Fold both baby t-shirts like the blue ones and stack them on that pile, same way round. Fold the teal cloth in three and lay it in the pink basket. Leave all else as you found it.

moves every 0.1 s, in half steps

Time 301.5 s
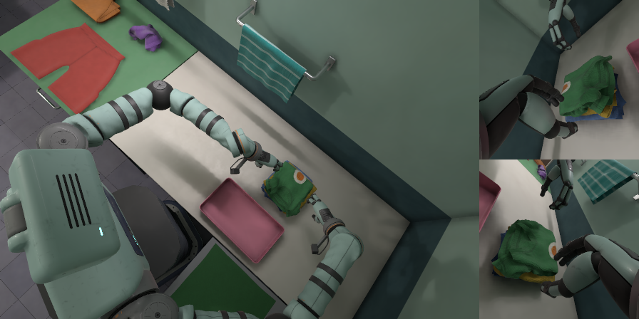C572 R585721278504598519474482595040t513513604i518565605m504565605e541681196 L547721314518598502403517518040t513487604i517435605m504435606e455683359

L497496499
hold
hold
B500500501
B497502510
B491504526
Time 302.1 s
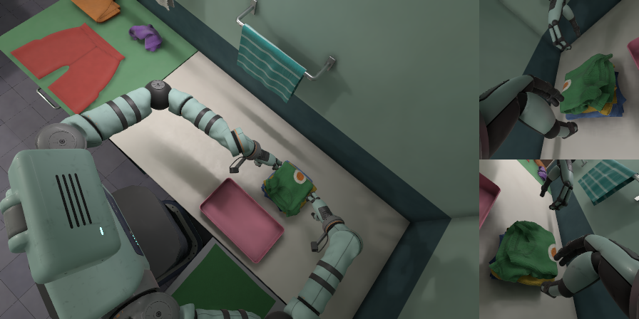C572 R585721279503598519473482595040t513513604i518565605m504565605e541680197 L546721315518598503403517517040t513487604i517435605m504435606e453683359

B485507542
B482509554
B480510560
B480509559
B483508550
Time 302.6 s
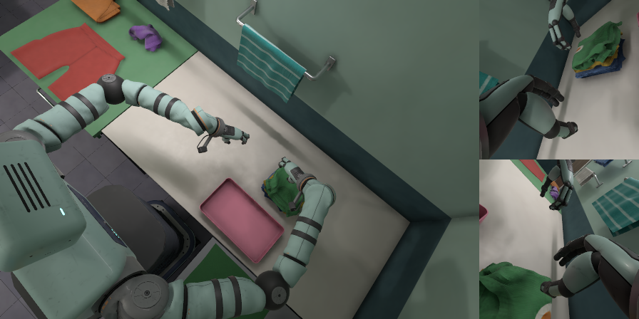C572 R561721312500598519453483586040t513513604i518565605m504565605e538680220 L515721339517598506402517496040t513487604i517435605m504435606e419683361

B488506537
B493503520
hold
hold
hold
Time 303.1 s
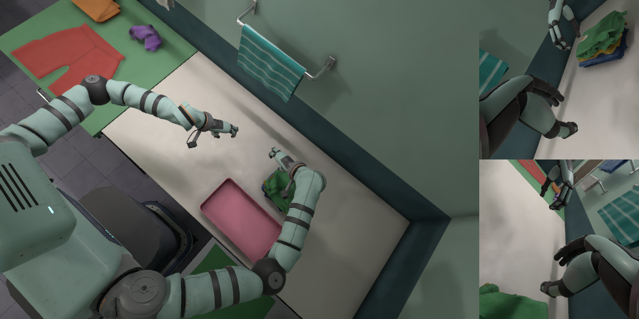C572 R555721319498598519449482584040t513513604i518565605m504565605e536681228 L509721343516598507402517490040t513487604i517435605m504435606e407683360

hold
R493494499
hold
hold
hold
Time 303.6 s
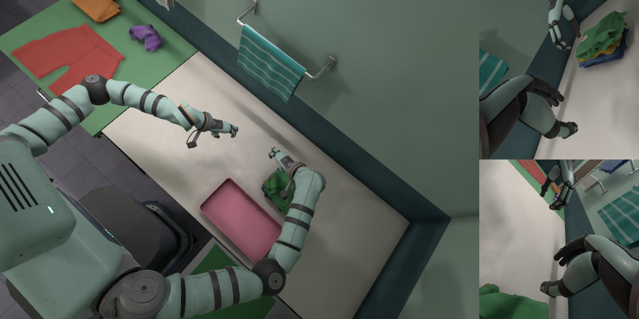C572 R555721319498598520449482584040t513513604i518565605m504565605e536680228 L508721343516598507402517491040t513487604i517435605m504435606e407683360

R498490501496504506500t500503500i500497500m500496500 L492490511495496498500t500497500i500504500m500504500
R497482504494510510500t500509500i500495500m500495500 L482482524488494499500t500491500i500505500m500505500
R494474507490514516500t500510500m500495500 L477476535481492498500t500490500i500505500m500505500
R495470509488518521500t500504500i500495500m500495500 L472472544477488498500t500496500i500505500m500506500
R499468512489520523500t500504500i500495500m500495500 L471470547474486497500t500497500i500505500m500505500
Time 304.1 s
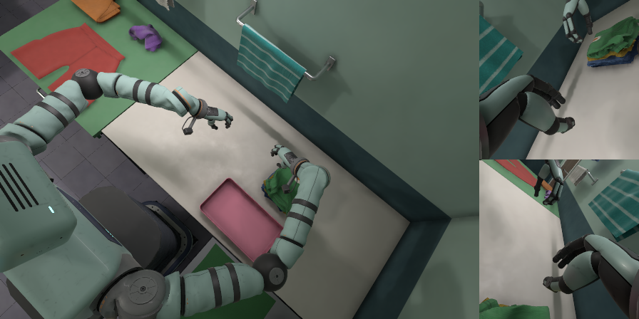C572 R555717320488598513460483590027t513521605i518560605m504560605e536677231 L504717350518598495403517482027t513479604i517440605m504440606e401681363

R501470511491520522500t499500500i500497500m500498500 L473470546476486496500i500502500m500501500
R500470509491520522500t501509498i499495499m500497499 L477470544476488496500t501486496i500509497m500504498
R501468511491520524500t500501500i500498500m500498500 L478468543475488494500t500498500i501501500m500501500
R501470511494520525500t501508498i500495499m500497499 L478470543477486493500t501491498i500507498m500505499
R501470511494520525500t501515495i500489497m500494498 L478472543477486493500t499505502i500497502m500500501
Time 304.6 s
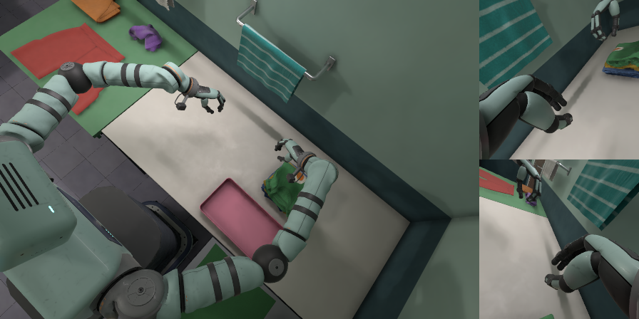C572 R555709323467594509482484597017t513525604i518555605m504555605e536674236 L498709362525594475407515466015t513473603i518447605m504445605e392679367

R501470511494520525500t500498500i500501500m500501500e493500528 L480472542477486493500i500498501
R501472513496520524500t499493502i500504501m500502501e492506526 L482470542476486491500
R503472512498520523500t499490503e493506523 L485472538478486491500
R503470512498522525500e493502519 L486472535478486491500t500501500
R503470512500522524500e494502516 L488472535478486491500
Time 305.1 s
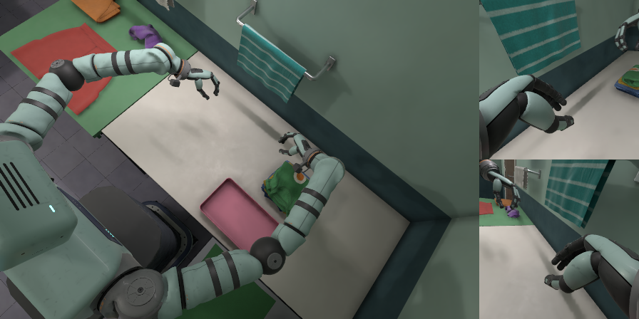C572 R556701328446583515508487599019t513524604i518555605m504556605e534674241 L494700374538582458415513449020t512477605i518445606m504445605e386679368

R501472511500522524500e493506514 L491472533479486488500
R501474511501522526500e496506511 L493472532479486488500
R503472512503522525500 L495472531479486488500
R503472512505522524500 L498474528481484487500
R501470513507522523500e498514501 L498474525480484485500
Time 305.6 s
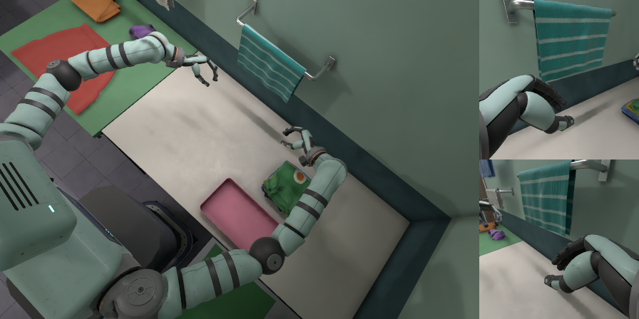C572 R557693332432568529531490595019t513523604i518555605m504556605e534675241 L494693383553567449425510435020t512477604i518445606m504445605e383680369

R501472513507522523500 L501472526480484485500
R502472514507524525500 L503472525482486484500
R504472514509524524500 L502472523482486484500
R504472514510522522500 L503476525482484484500
R505472515510524522500 L505474524483484482500
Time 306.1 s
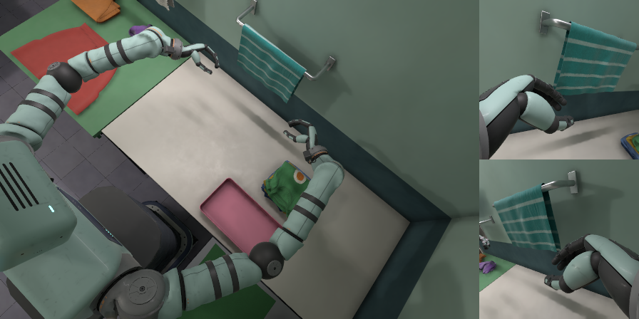C572 R559686337428548550553492585019t513523604i518555605m504556605e534678238 L496686391570548447436508423020t512477604i518445606m504445605e383682368

R506472517513524523500 L507474523483484482500
R507474519512524521500 L507474523483484482500
R506472522514524520500 L507474523483484482500
R505472520516524519500 L507474523484482481500
R505472520516526519500 L508474523484482481500
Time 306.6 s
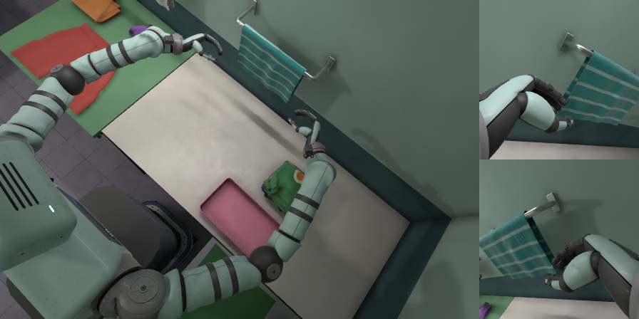C572 R561678344434526571572495569019t513523604i518555605m504556605e534681235 L499679398584526453450504413020t512477604i518445606m504445605e384684367

R508472521516526519500 L512474521486484480500
R508472523516524519500 L512474521486484480500
R507474525517526518500 L512474521486482480500
R506474526518526516500 L513476518488482479500
R504478518514520511500 L510480513490486483500
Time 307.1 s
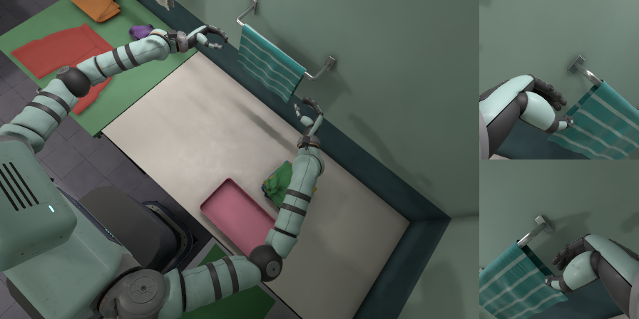C572 R564671352450504587587499550019t513523604i518555605m504556605e534681236 L503672405594504465465501406020t512477604i518445606m504445605e388685366

R501484511510514506500 L508484507492490488500e518500496
R500490504506508504500
hold
hold
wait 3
L497496493
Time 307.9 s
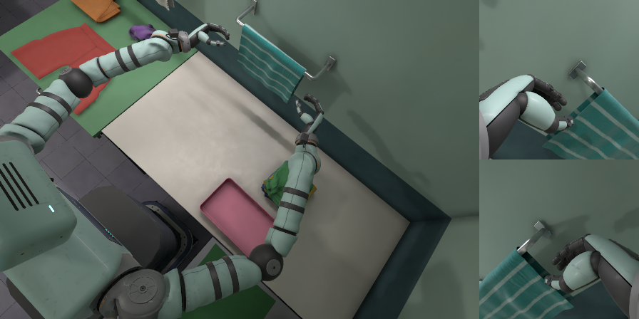C572 R565670353454500589589500546019t513523604i518555605m504556605e534680236 L504671406595500468468500405020t512477604i518445606m504445605e390685366

hold
hold
hold
R495494504 L503494496
R496492511 L510492498
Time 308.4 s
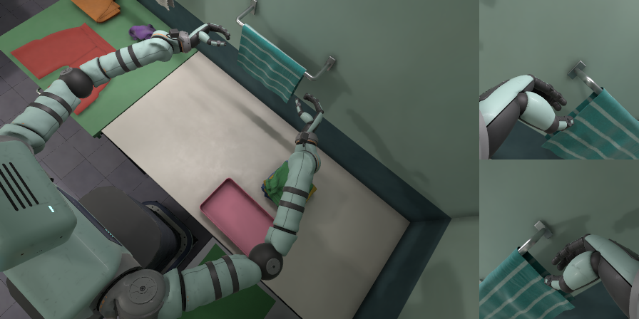C572 R565669354454500589589500546019t513523604i518555605m504556605e534680237 L505670406595500468468500405020t512477604i518445606m504445605e390685366

R497492517 L516492497
R493490523 L520492495
R490490525 L523492492
R487492524 L522494490
R483492519 L521494484
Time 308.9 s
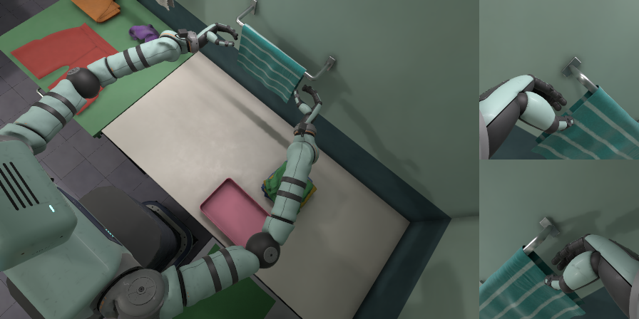C572 R563668361454500589589500546019t513523604i518555605m504556605e532679244 L511670405595500468468500405020t512477604i518445606m504445605e397683365

R479496516 L517496481
R476496516 L518496476
R476494514 L518496476
R476496514 L518496476
R476496514 L517496479
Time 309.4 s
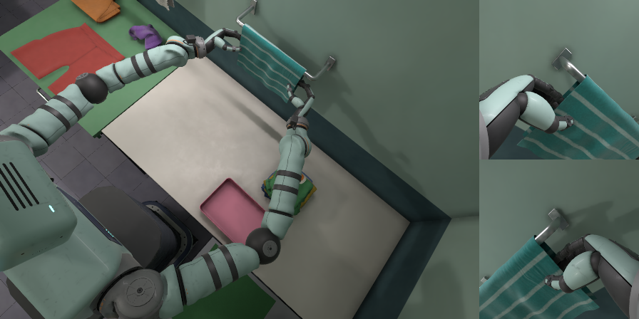C572 R558668366454500589589500546019t513523604i518555605m504556605e532676247 L517670400595500468468500405020t512477604i518445606m504445605e402685362

R479496512 L512496483
R486494507 L507496486
hold
hold
R494496496
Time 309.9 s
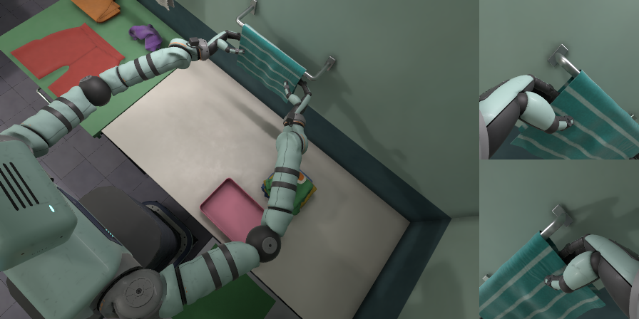C572 R556668367454500589589500546019t513523604i518555605m504556605e532674248 L519669399595500468468500405020t512477604i518445606m504445605e405686360

hold
hold
L497496495
hold
R492494497
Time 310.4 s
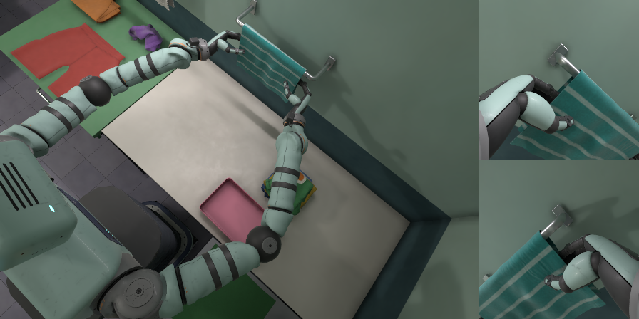C572 R556668367454500589589500546019t513523604i518555605m504556605e532673248 L519669398595500468468500405020t512477604i518445606m504445605e405686360

hold
R494494496
hold
hold
hold
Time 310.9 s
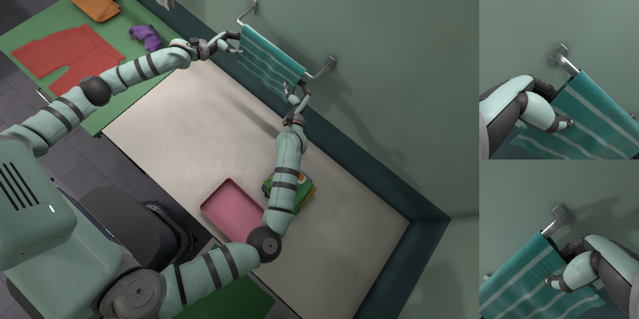C572 R556668367454500589589500546019t513523604i518555605m504556605e532673248 L519669398595500468468500405020t512477604i518445606m504445605e405686360

hold
hold
Rt500505500i500496500m500495500 Lt500495500i500506500m500505500
hold
Rt500505500i500496500m500495500 Lt500495500i500506500m500506500
Rt500505500i500495500m500495500 Lt500495500i500506500m500506500
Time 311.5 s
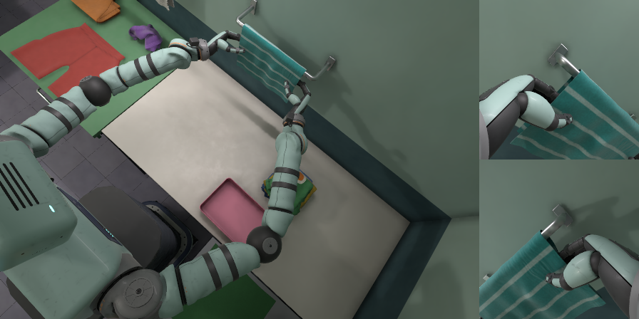C572 R556668367454500589589500546012t513527604i518552605m504552605e532673248 L519669398595500468468500405012t513473604i518449606m504449606e405686360

Rt500504500m500495500 Lt500496500i500506500m500506500
Rt500504500i500495500m500495500 Lt500496500i500507500m500506500
Rt500504500i500495500m500495500 Lt500495500i500507499m500506500
Rt500504500i500495500m500495500 Lt500495500i500506498m500506499
Rt500505500i500495500m500495500 Lt500494500i500506498m500506499
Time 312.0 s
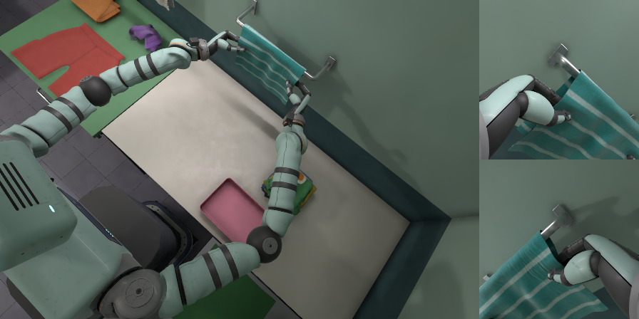C572 R556668367454500589589500546000t513533605i518546606m504545606e532673248 L519669398595500468468500405000t513469605i518456606m504457606e405686360

Rt500506500i500494499m500494500 Lt500495499i500503499m500502499
Rt500507499i500493498 Lt502482493i498511495m500506496
Rt501511497i499493498m500496498 Lt504469485i497520490m501511494
Rt503525489i497484493m501491494 Lt506461476i496527484m501514491
Rt505537480i496476487m501487491 Lt507462477m502513492
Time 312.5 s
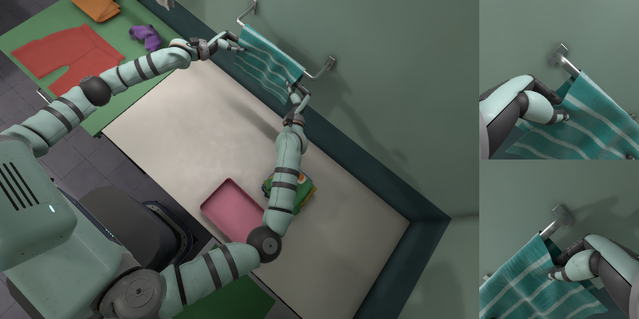C572 R556668367454500589589500546000t512533606i519543606m503542607e532673248 L519669398595500468468500405000t510467605i517458605m502460605e405686360

Rt506540476i496474485m501485491 Li497524486
R490492494 L493496490
R483490488t507539477 L489492485m502515492
R477488480 L482486480
R475486474 L476486473
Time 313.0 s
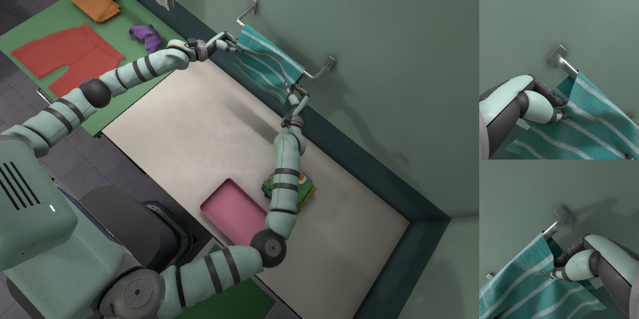C572 R554667366454500589589500546000t510536605i518540605m503542606e534666244 L518669397595500468468499405000t509464604i517464603m503458606e403689360

R473486471 L475484470m502515491
R474486473 L476486473
R479488479 L481488478
R484492485 L486490484
R489494492 L491494491
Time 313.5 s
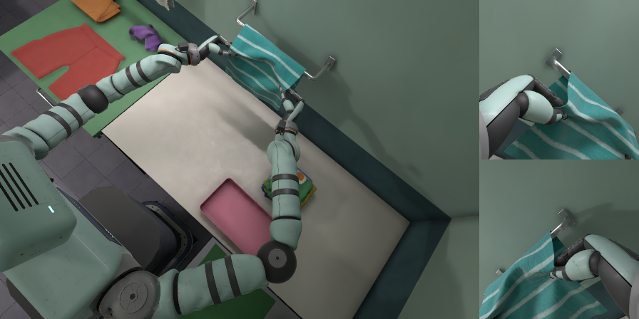C572 R549665359455500589589500545000t510536605i518540605m503542606e535655238 L512666390595500468468500405000t509464604i517465603m503458606e400695359

hold
R495496498
L497496499
hold
Lt509466479
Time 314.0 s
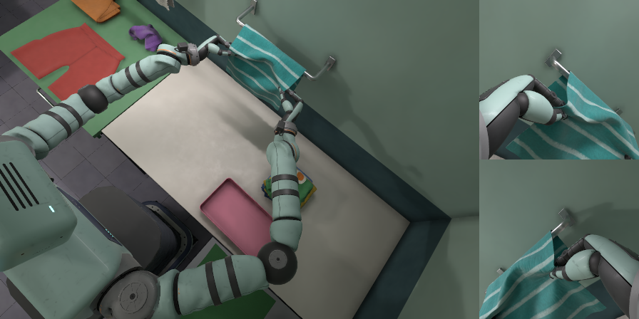C572 R548665359454500589589500546000t510536605i518540605m503542606e536654238 L512666390595500468468500405000t509463604i517465603m503458606e399695359

hold
hold
hold
hold
hold
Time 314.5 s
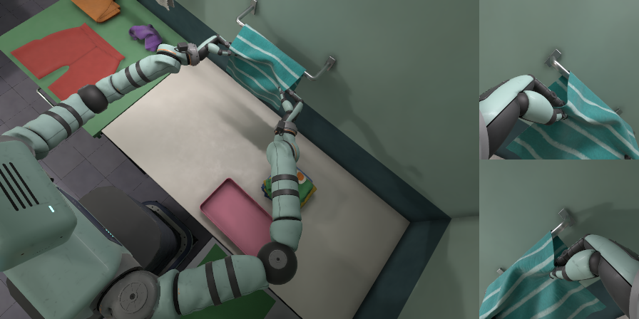C572 R548665359454500589589500546000t510536605i518540605m503542606e536654238 L512666390595500468468500405000t509463604i517465603m503458606e399695359

hold
hold
hold
hold
hold
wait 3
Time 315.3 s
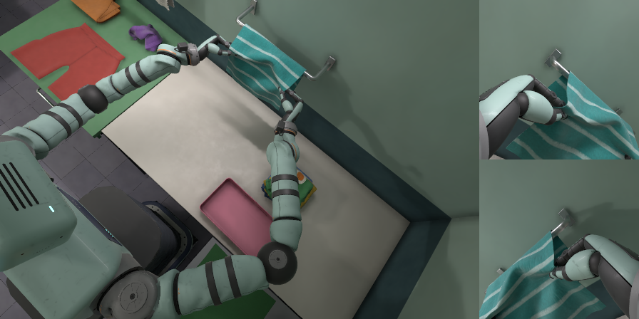C572 R548665359454500589589500546000t510536605i518540605m503542606e536654238 L512666390595500468468500405000t509463604i517465603m503458606e399695359

R489488490 L490490489
R482480480 L480482481
R471472472 L469474472
R463468464499498498500 L464470466502502499500
R462468462497496499500 L461470465501504502500e473500508
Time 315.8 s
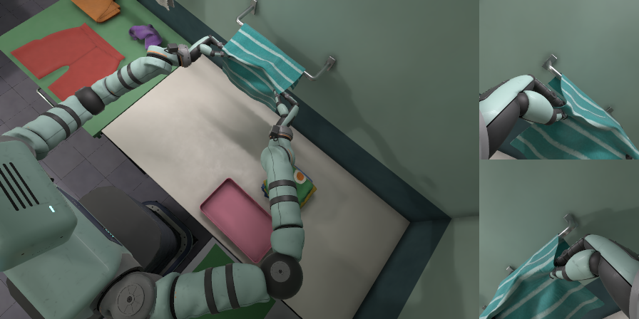C572 R542659352454500589589500546000t510536605i518540605m503542606e535646232 L506661384594500467467500406000t509463604i517465603m503458606e396698359

R462472462 L461472463501504502500e474498510
R462476462499496498500 L461474463501504502500e473502508
R462478462499494498500 L460476466e472502506
R461478463497494499500 L458478467501506502500
R456480463497494499500 L456482463
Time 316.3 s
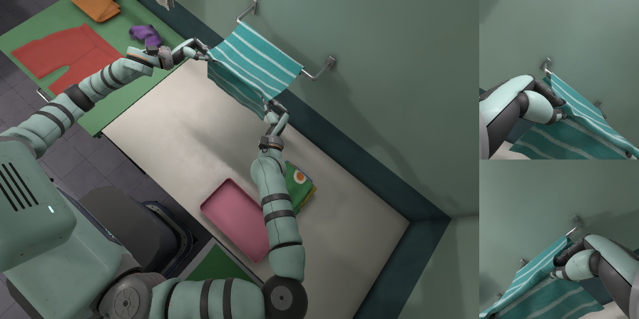C572 R532654342451502587587500549000t510536605i518540605m503542606e534637222 L495655374593502464464500407000t509463604i517464603m503458606e387698361

R455482466497494499500 L455484466501506502500
R456482468497492499500 L454484468501508502500
R454484468496490497500 L452484469501510502500
R452486469496490497500 L452486469502510504500
R451488470497490499500 L452488469502510504500
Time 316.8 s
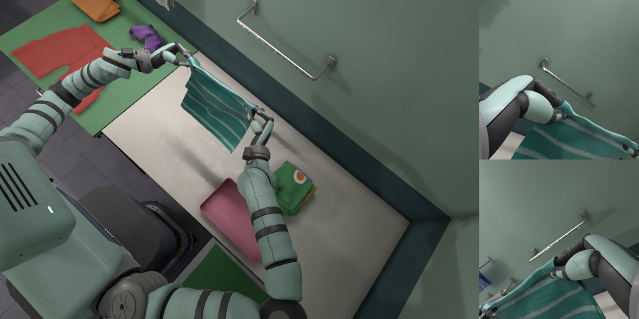C572 R521651334445505583584500555000t510537605i518540605m503542606e532632214 L483652366591505458458500409000t509463604i517464603m503458606e377697363

R451490472499490498500 L453490471502512504500
R461492478498492496500 L463494478501510502500
R475494485497494499500 L475494485501506502500
R488496493 L488496493
R494498496500498500500
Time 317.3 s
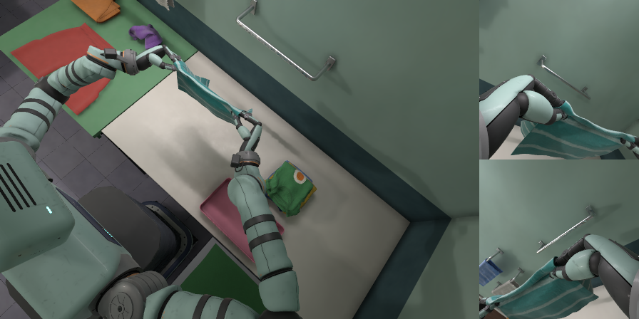C572 R512650329440507580580500560000t510537605i518540605m503542606e531630210 L475651361588507452452500412000t509463604i517464603m503458606e368695364

hold
R499496498
hold
L496496497
R499498498 L497496499
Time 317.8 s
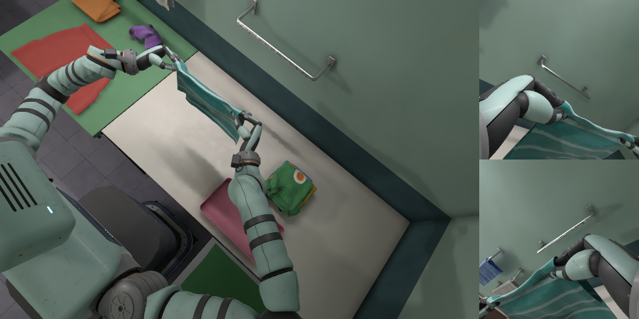C572 R512650329440507580580500560000t510537605i518540605m503542607e531630210 L475651361588507452452500412000t509463604i517464603m503458606e368695364

R502498499 L498496501
hold
hold
hold
hold
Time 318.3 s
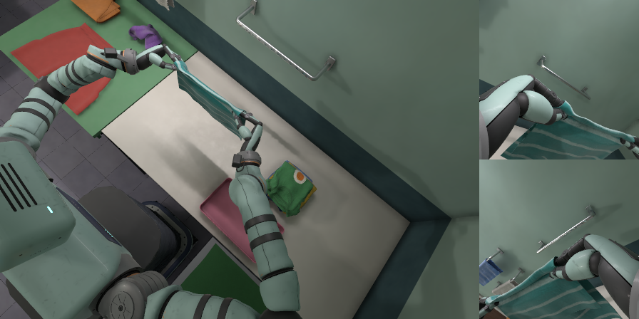C572 R513650329440507580580500560000t510537605i518540605m503542606e531630210 L475651361588507452452500412000t509463604i517464603m503458606e368695364

hold
hold
hold
hold
hold
